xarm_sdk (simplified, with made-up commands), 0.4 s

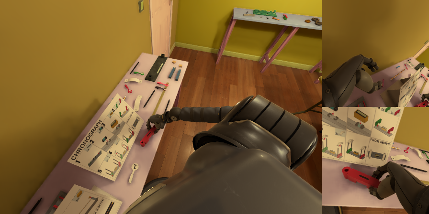R 409 -232 35, -9 33 -94, 97 25 0, 24, tips 15 25 124, 24 63 125, 6 64 124, -10 40 66, -22 39 60. L 428 332 342, 20 -79 -58, -97 -25 1, 38, tips 15 -20 124, 24 -73 126, 6 -73 125, -10 -40 66, -21 -39 59. Base. Head -40 54. Camera 106 -47 774, 44 -37 -81, -64 -76 0
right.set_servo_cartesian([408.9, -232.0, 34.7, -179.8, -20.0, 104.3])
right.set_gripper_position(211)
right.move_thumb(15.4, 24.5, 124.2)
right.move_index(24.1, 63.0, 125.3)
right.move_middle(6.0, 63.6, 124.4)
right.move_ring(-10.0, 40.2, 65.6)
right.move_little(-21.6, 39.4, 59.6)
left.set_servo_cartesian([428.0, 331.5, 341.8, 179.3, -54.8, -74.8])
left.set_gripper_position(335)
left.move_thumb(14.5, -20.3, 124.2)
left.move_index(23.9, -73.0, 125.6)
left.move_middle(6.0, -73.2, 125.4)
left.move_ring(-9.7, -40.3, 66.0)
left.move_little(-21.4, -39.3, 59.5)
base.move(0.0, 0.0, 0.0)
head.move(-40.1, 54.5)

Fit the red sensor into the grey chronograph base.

right.set_servo_cartesian([409.0, -231.9, 55.9, -179.9, -20.0, 104.3])
right.set_gripper_position(51)
right.move_thumb(19.2, 62.5, 109.1)
right.move_index(20.9, 45.5, 118.5)
right.move_middle(5.3, 46.4, 116.8)
right.move_ring(-9.9, 40.1, 60.6)
right.move_little(-20.5, 39.4, 56.2)
left.set_servo_cartesian([428.0, 331.2, 341.8, 179.3, -54.8, -74.8])
left.set_gripper_position(336)
left.move_thumb(14.2, -19.6, 124.2)
left.move_index(23.9, -73.0, 125.5)
left.move_middle(5.8, -73.2, 125.5)
left.move_ring(-9.8, -40.5, 66.0)
left.move_little(-21.2, -39.3, 59.1)
